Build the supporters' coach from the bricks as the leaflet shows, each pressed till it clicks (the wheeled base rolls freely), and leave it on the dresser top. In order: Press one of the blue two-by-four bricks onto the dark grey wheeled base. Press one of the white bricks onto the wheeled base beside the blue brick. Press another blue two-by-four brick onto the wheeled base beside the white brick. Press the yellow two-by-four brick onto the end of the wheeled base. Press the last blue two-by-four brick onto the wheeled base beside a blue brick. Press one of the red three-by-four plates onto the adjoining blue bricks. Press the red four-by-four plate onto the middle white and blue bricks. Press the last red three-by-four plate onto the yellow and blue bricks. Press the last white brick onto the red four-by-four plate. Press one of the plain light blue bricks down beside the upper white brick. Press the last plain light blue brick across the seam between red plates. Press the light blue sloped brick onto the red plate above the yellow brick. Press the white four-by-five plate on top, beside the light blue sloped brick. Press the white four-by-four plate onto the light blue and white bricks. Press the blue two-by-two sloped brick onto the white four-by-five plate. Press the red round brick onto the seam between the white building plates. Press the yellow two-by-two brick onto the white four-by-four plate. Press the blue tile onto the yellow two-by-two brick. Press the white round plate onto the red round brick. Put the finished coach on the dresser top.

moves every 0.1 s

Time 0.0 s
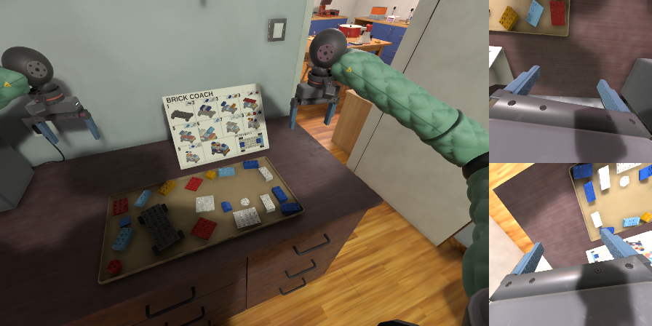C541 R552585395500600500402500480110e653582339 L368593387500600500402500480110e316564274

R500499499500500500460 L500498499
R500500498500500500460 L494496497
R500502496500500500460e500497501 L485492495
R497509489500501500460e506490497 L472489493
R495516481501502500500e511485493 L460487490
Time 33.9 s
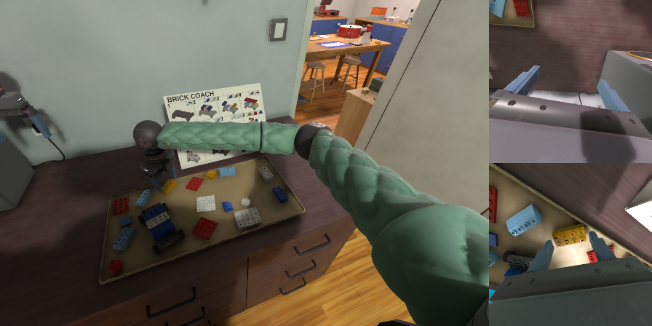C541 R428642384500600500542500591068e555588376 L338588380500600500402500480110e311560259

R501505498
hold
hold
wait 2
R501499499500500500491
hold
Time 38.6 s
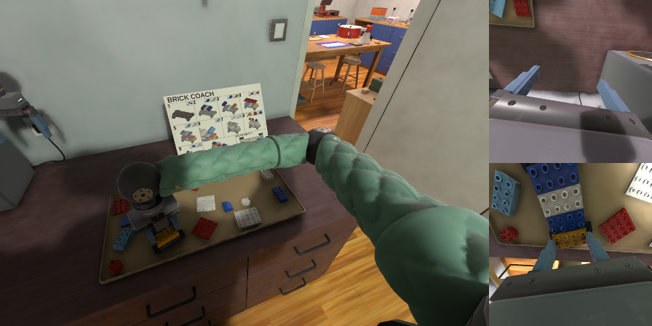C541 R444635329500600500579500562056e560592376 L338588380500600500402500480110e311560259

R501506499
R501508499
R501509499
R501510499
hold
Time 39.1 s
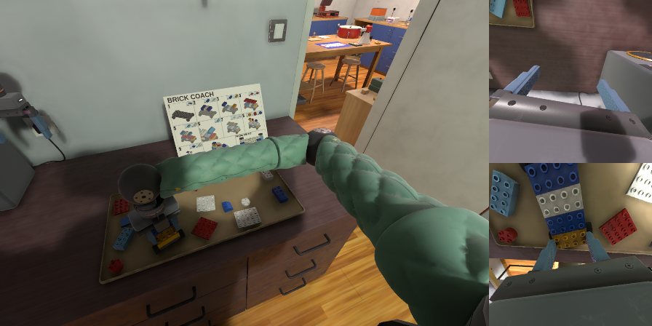C541 R444637330500600500579500562057e560593376 L337588380500600500402500480110e311560260

hold
hold
hold
R502503499
R502500499500500500510
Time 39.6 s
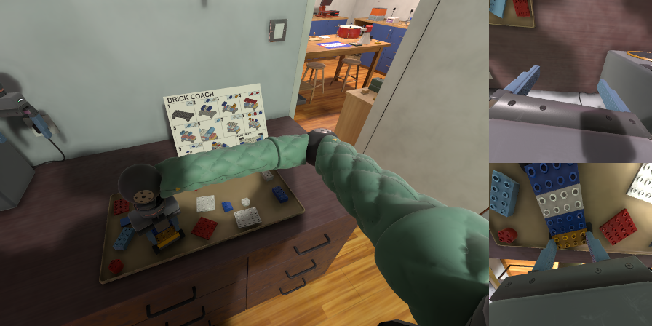C541 R444637329500600500579500562056e560593376 L337588380500600500402500480110e311560260

R501499499500500500509
hold
hold
R502497499
R501492499
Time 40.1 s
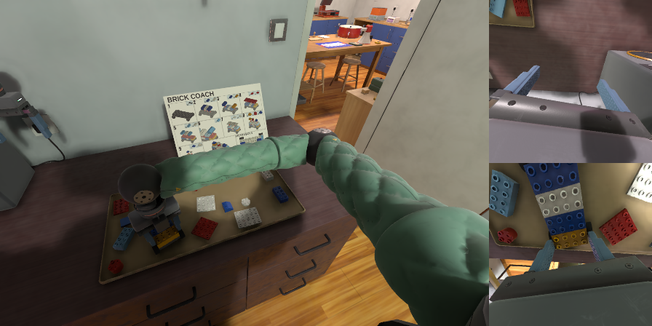C541 R444636329500600500578500562065e561592375 L338588380500600500402500480110e311560259

R502489499
R505491501500498500500
R512495505500496500510
R525497512500491500500
R538499518500485500500
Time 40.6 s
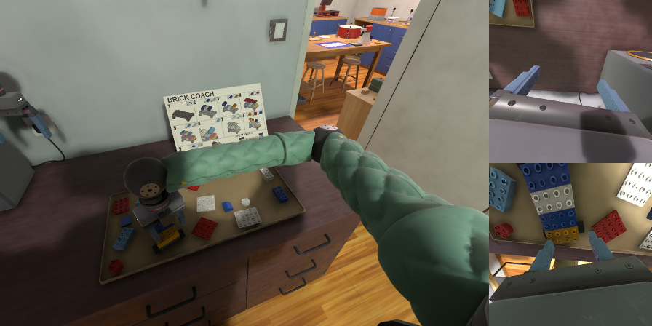C541 R450633332500600500574500567075e567590376 L338588380500600500402500480110e312560259

R547499523500481500500
R548499523500480500500
R549499524500480500500
R551499526500480499500
R551499526500480499500
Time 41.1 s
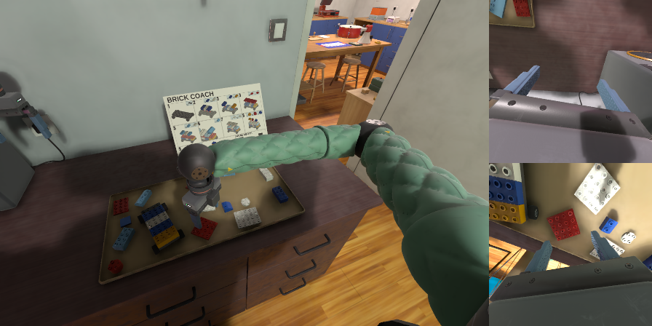C541 R475633345500600500545500589075e598583372 L337588380500600500402500480110e311560259

R550499525500479500500
R549499525500480500500e553484482
R551498525500480500500
R550498525500479500500
R550499525500479500500
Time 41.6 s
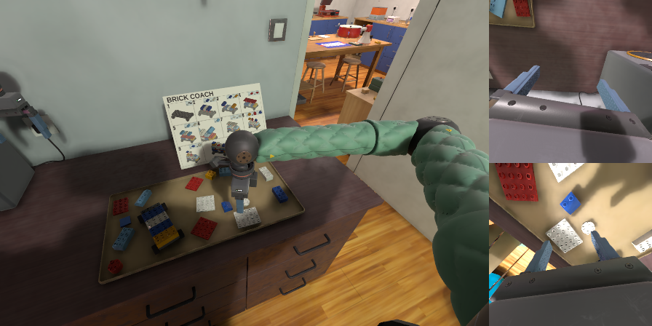C541 R501633359499600500508500600075e627575361 L337588380500600500402500480110e310560259

R551500526500479499500
R549501524500480500500
R547504523500481500500e535490474
R545507522500482500500
R536509518501486500500
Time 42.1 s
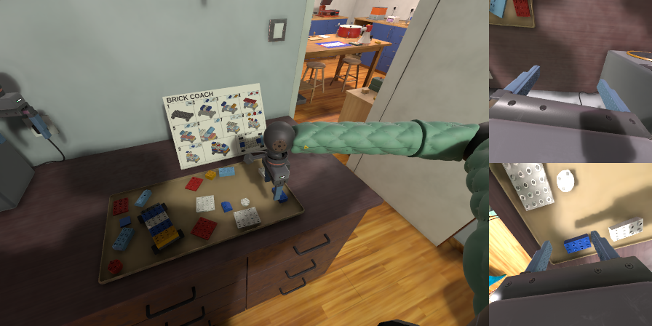C541 R524635371500600500474500597075e650569345 L337588380500600500402500480110e310560259

R525510512501490500500
R513510506500495499500
R505509502500498499500
R501506500
R501503499
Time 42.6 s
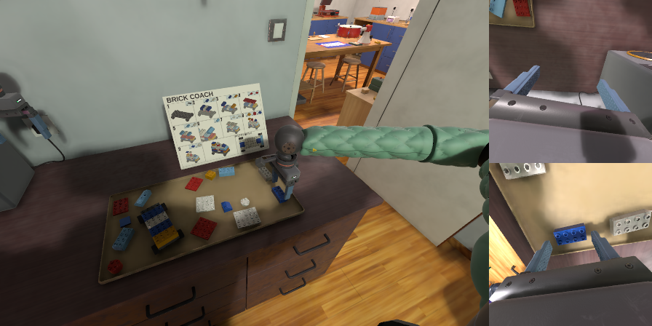C541 R533641376500600500462500592075e654570341 L337588380500600500402500480110e310560259

hold
hold
hold
hold
R501503499
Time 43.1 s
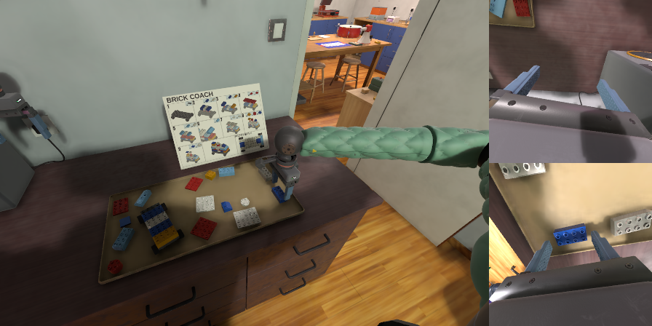C541 R533641376500600500462500592075e654571341 L337588380500600500402500480110e310560259

R502508499
R502510499
R501510499
R501509499
R501508499
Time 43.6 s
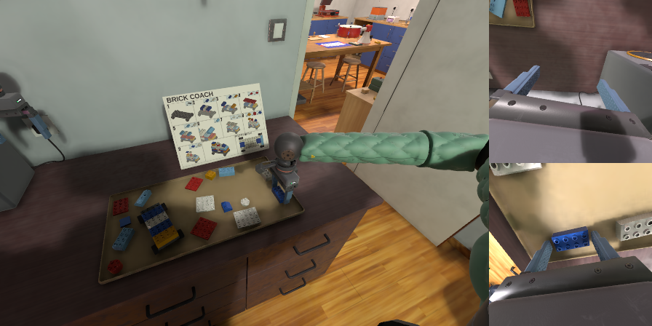C541 R534647375500600500462500592075e654573341 L337588380500600500402500480110e310560259

hold
R501501500
hold
hold
R501499499500500501460
R501499499500500501460
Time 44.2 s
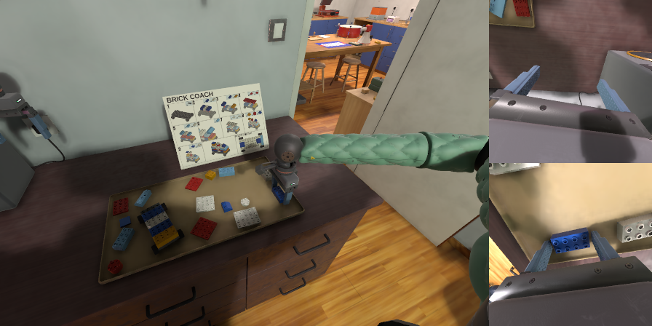C541 R534648375500600500462500592075e654573340 L337588380500600500402500480110e310560259

R501499499500500500460
R501499499500500500460
R500498499500499500490
R496496499500498500490
R490494498500495500490
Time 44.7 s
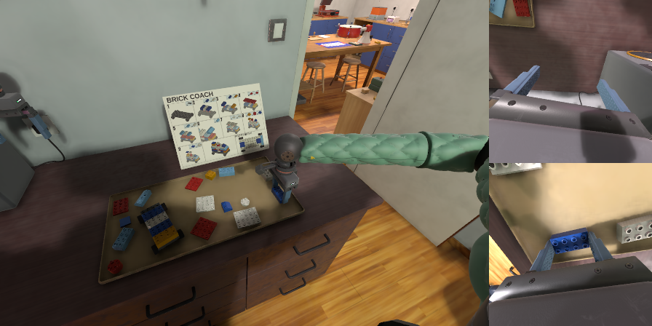C541 R533647375500600500461500592062e653573341 L337588380500600500402500480110e310560259

R478490495500489500500e480499519
R465486492500483500500e471498527
R456483491500479500500e463499532
R454482490500478500500e459500532
R453481490500477500500e456498532
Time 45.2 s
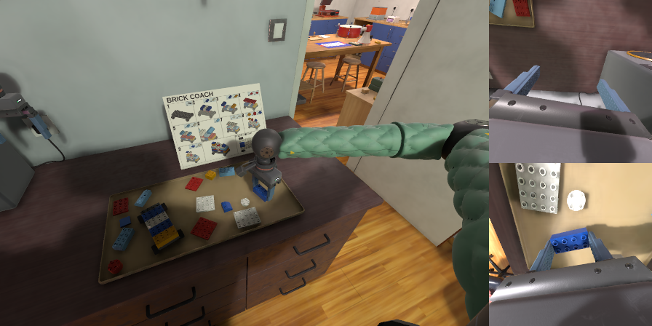C541 R514640372500600500434500575062e638572354 L337588380500600500402500480110e310560259

R453482490500477501500e454497530
R453483490500477501500
R452485490500477500500
R451488489500476500500
R451492489500476501500
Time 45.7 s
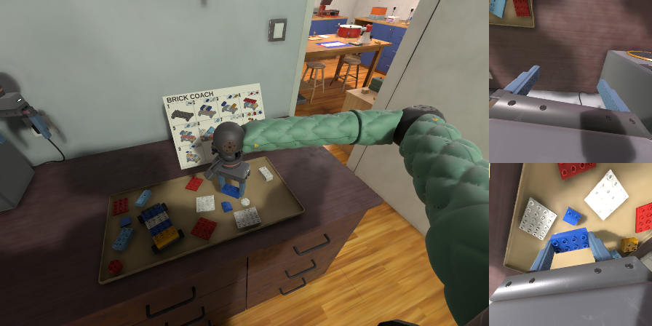C541 R488633367500600500408501539062e613570369 L337588380500600500402500480110e310560259

R451496490500477501500
R451498490501476501500
R450498490501476500500e443499516
R451498489500476500500e444498513
R450498489500476501500e444499510
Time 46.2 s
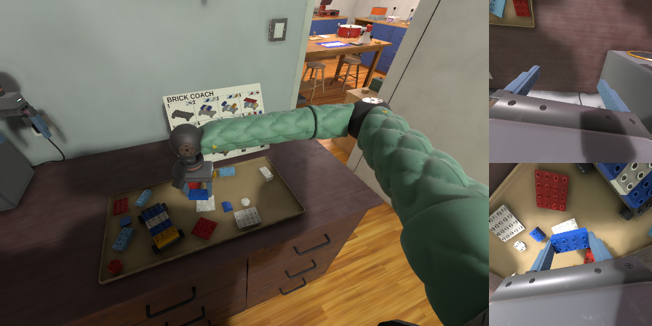C541 R461632362500600500400500495062e585570378 L337588380500600500402500480110e311560259

R451499489500476501500e445502507
R451499489500476500500
R451498490500476500500
R453498491501477501500
R458498491501479501500
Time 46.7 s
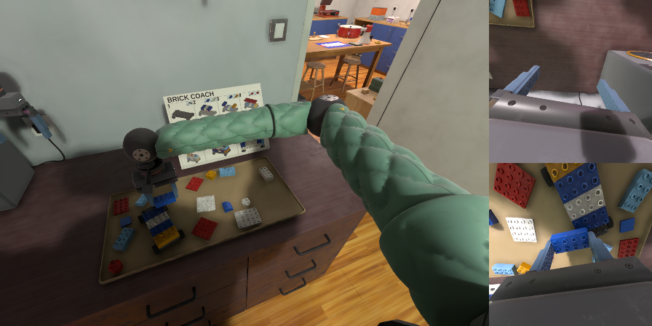C541 R434632357501600500412500452062e558569380 L338588380500600500402500480110e311560259

R469498493500485501500
R480499495500490501500
R491500497500495501500
R497501499
hold
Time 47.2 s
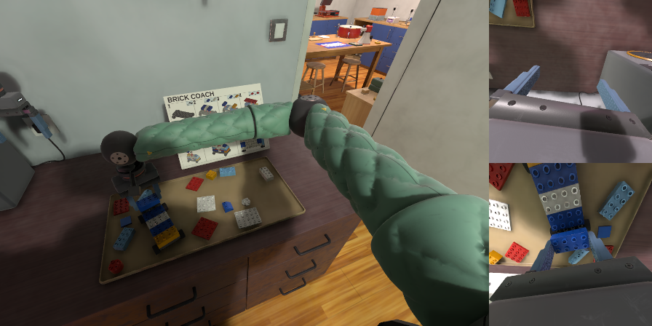C541 R424633355500600500421500438062e548569380 L338588380500600500402500480110e312560259

R501499499
hold
hold
hold
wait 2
R501500500
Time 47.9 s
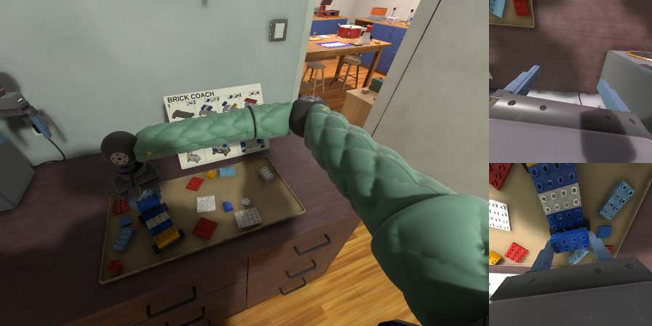C541 R424633355500600500421500438062e548569380 L338588380500600500402500480110e311560259

R501503500
R500505500
R500506500
R502506499
R503505497500501500500
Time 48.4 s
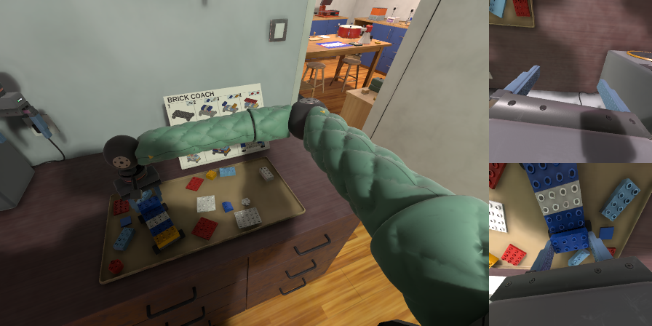C541 R424636355500600500421500438062e547571380 L338588380500600500402500480110e312560259

R503505497
R502505498
R502505499
R501505499
R501505499
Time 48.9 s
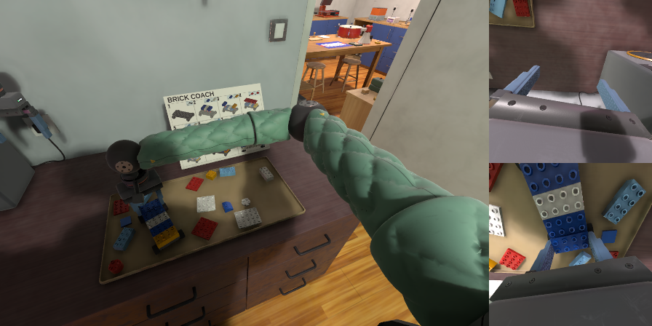C541 R424639355500600500421500439062e548572379 L338588380500600500402500480110e311560259

R501507499
R501509499
R501510499500500500500
R501509499
R501508499
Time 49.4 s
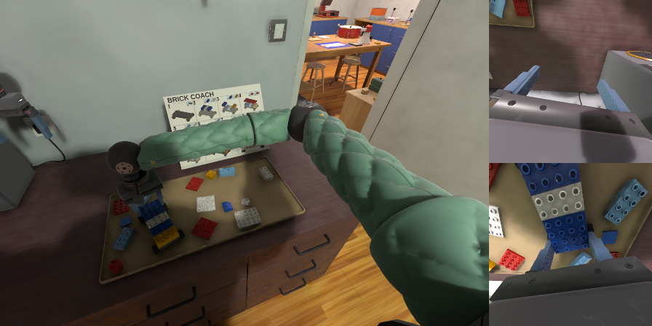C541 R424640355500600500421500439062e547573380 L338588380500600500402500480110e311560260

hold
hold
hold
R501505499
R501501499
R501500499
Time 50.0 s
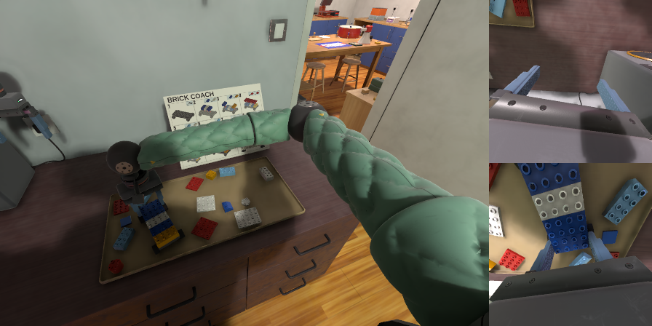C541 R424640355500600500421500439062e547573380 L338588380500600500402500480110e311560259

R501499499500500500510
R501499498500500500509
hold
hold
R501497500
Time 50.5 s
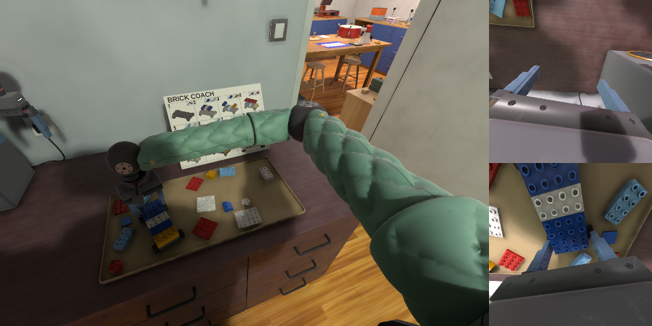C541 R424640354500600500421500439071e547573379 L338588380500600500402500480110e311560259

R501491500
R502484499
R502483499
R502486500500501500500
R506492506500505500500
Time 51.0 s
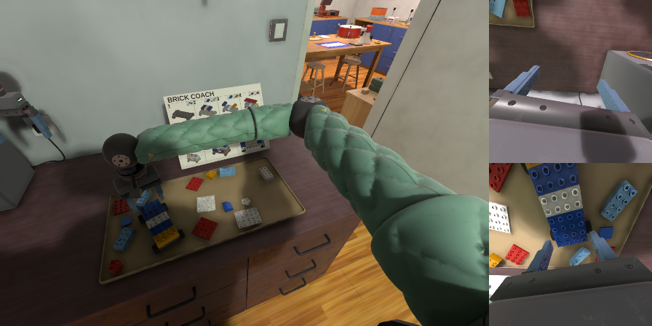C541 R424634355500600500420500440071e548570380 L338588380500600500402500480110e311560259

R512496515500512500500
R521499527500521500500
R528499537500529500481
R532499543500533500500
R531501543500533500500
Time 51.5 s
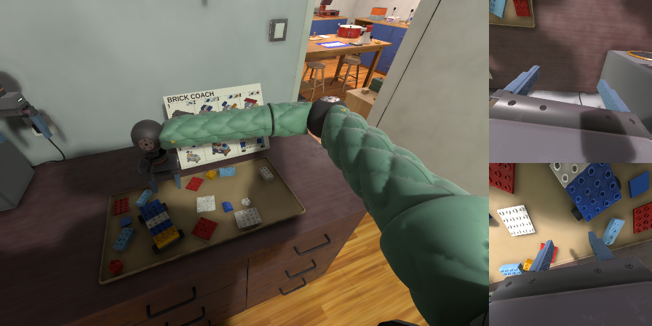C541 R437634373500600500402500483055e561570380 L338588380500600500402500480110e311560259

R531504543501533500500
R530506540501531500500
R524508532500525500500
R517510522500518500500
R510510511501510500500
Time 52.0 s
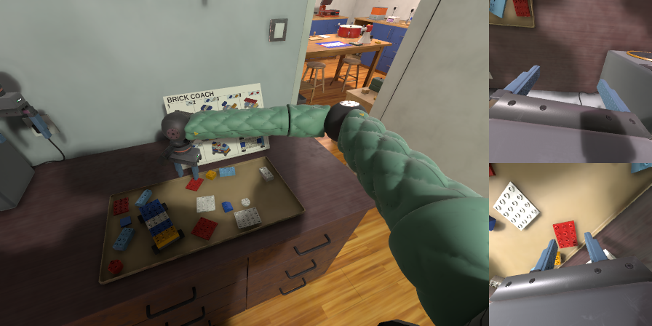C541 R449639390500600500404500529052e574573379 L338588380500600500402500480110e311560259

R504508504
R501505500500501500500
R501503499
hold
hold
hold
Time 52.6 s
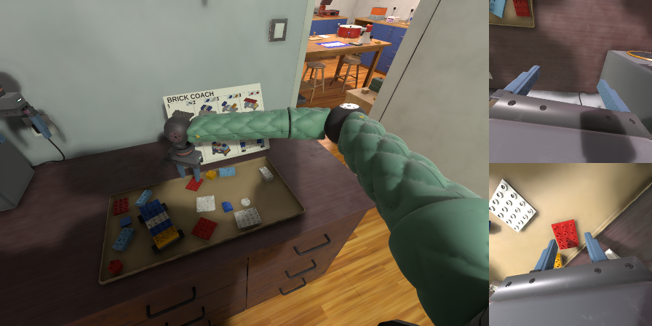C541 R449641390500600500405500530052e575574379 L338588380500600500402500480110e311560259

R504498500
R507498500
R508498499
R507499499
R505503499
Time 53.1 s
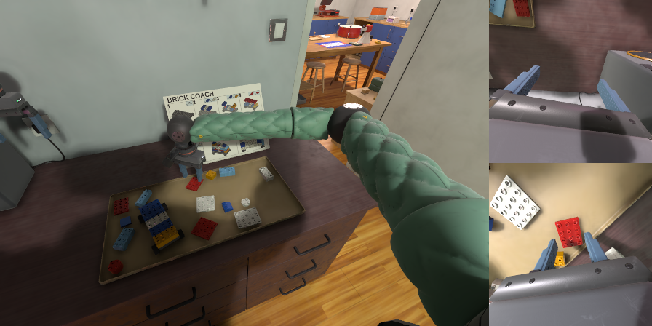C541 R452641390500600500405500530052e578574378 L338588380500600500402500480110e311560259

R502507499
R501508499
R500508499
R501508499
R501507499
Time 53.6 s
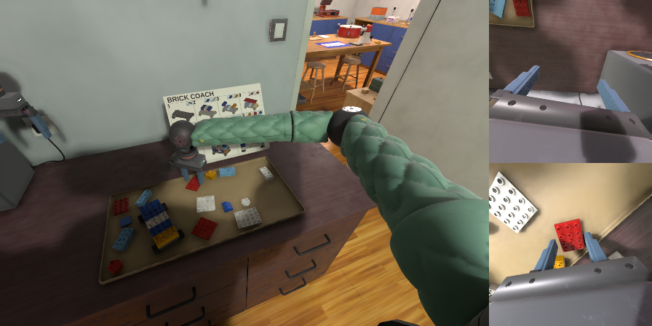C541 R452646390500600500405500530052e578577378 L338588380500600500402500480110e311560259

R501504500
hold
hold
hold
R501498499500500500491
hold
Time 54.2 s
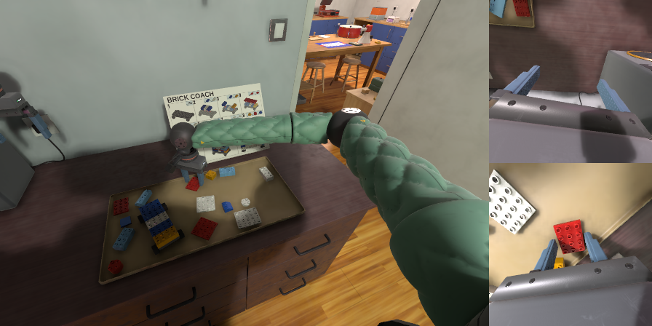C541 R452647390500600500405500530044e577577378 L338588380500600500402500480110e311560259

hold
hold
R501500499
R501501499
R501501499500500501460
R501500499501500501460
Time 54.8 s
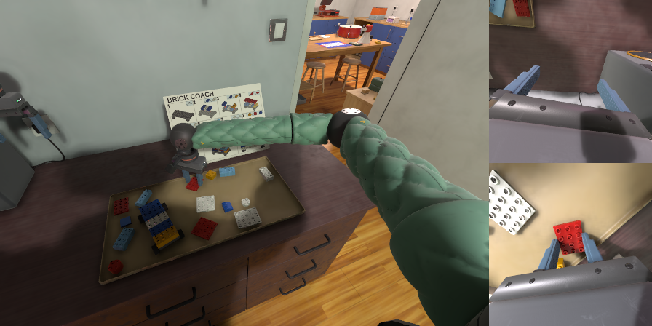C541 R452648390500600500405500530043e578578378 L338588380500600500402500480110e311560259

R502499499501500500460
hold
hold
R500500500500500500460
hold
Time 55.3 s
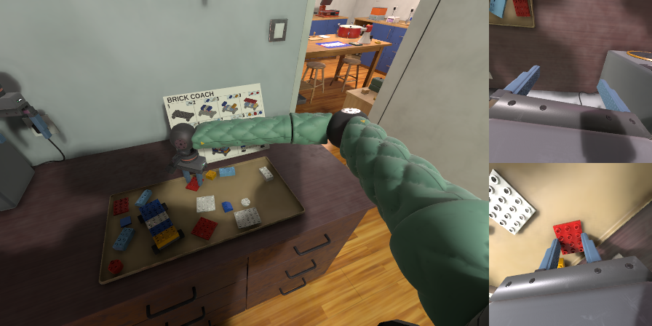C541 R452648390500600500405500530040e577578378 L337588380500600500402500480110e311560259

R501500499
R501495499
R501487499
R501475498
R499464496500501500500
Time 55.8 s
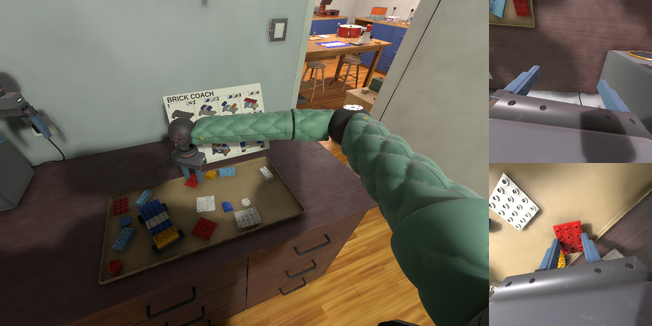C541 R452641390500600500405500531040e578575378 L338588379500600500402500480110e311560258

R494462489500505500500
R486467478500510500500
R478478468499514500500
R473490461499517500500
R471497457500519500500
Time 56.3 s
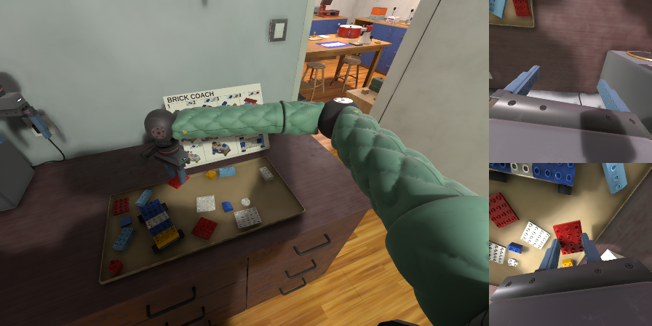C541 R441629375500600500415500552040e569571380 L337588380500600500402500480110e311560259

R471498457500519500500
R471498457500519501500
R473499460500517501500
R479500467500514500500
R485501475500511500500
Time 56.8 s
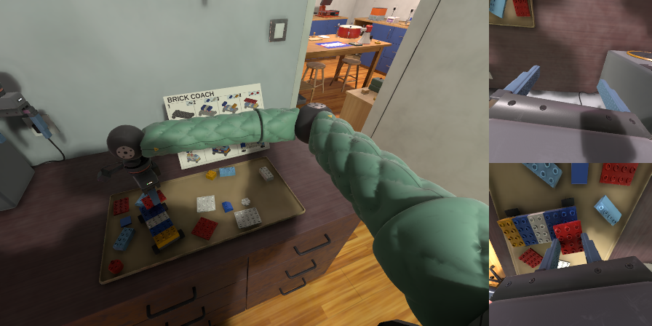C541 R427630356500600500435500576040e552574379 L338588380500600500402500480110e311560259

R491501484500507501500
R497500493
R500499498
R501499499500500500500
hold
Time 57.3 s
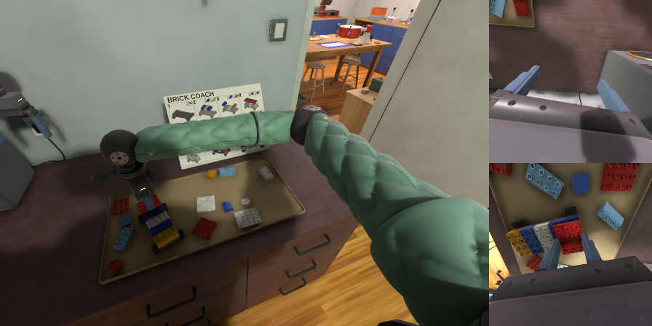C541 R425630353500600500438500579040e549576379 L338588380500600500402500480110e311560259

hold
hold
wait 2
R501500500
R501503500
R501505500
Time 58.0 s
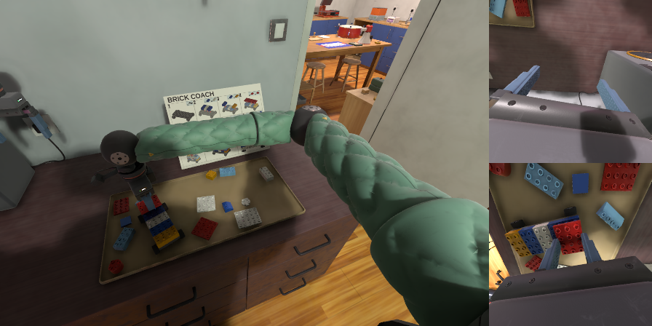C541 R425631353500600500438500579040e549576379 L338588380500600500402500480110e311560259

R501505499
R501505499
R501506499
R501506499
R501506499
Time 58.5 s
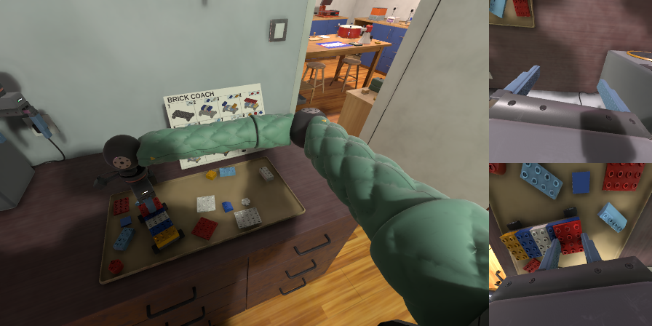C541 R425634353500600500438500578040e549577379 L338588380500600500402500480110e311560259

R501508499
R501511499
R501514499
R501516499
R501516499
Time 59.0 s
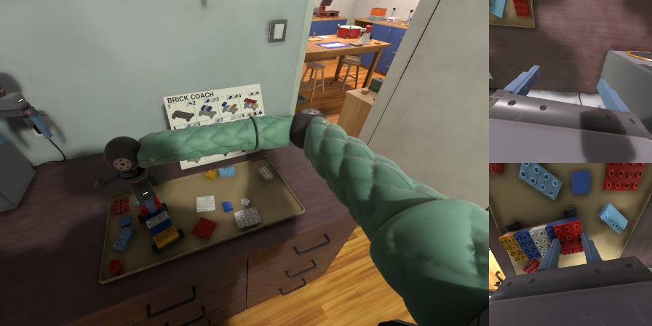C541 R425635354499600500438499579040e548578379 L337588380500600500402500480110e311560260

R502516499
R502517499
hold
hold
hold
